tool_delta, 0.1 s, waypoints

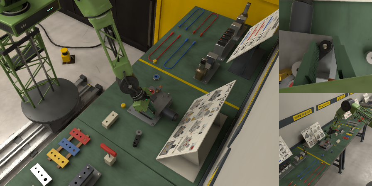R 85 965 658, 54 83 -15, -27 0 -96, 27. Base. Camera 1040, 1 77 63, 100 -1 0

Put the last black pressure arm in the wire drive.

R508500488500500500500 B500501500
